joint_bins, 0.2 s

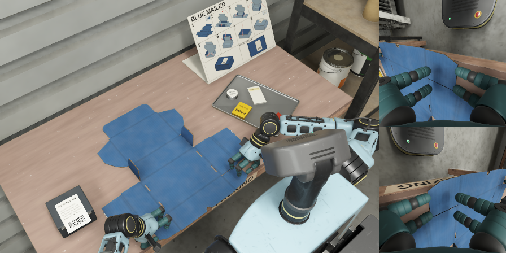R joints 16 67 -37 122 88 -65 -54, 363 -171 10, 0 55 -84, -1 84 55, 37, tips 19 -26 111, 19 27 111, -19 27 111, -19 -26 110. L joints 24 72 -47 123 91 -59 -54, 361 174 10, 1 -55 -83, -1 83 -55, 37, tips 19 26 111, 19 -26 111, -19 -26 111, -19 26 111. Torso joints 649. Base. Camera -116 428 1193, 50 -39 -78, -62 -79 0

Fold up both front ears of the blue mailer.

129 126 127 127 127 127 129 86 128 128 128 128 128 128 128 128 128 128 128 128 129 126 128 128 127 127 129 86 128 128 128 128 128 128 128 128 128 128 128 128 128 128 128 128
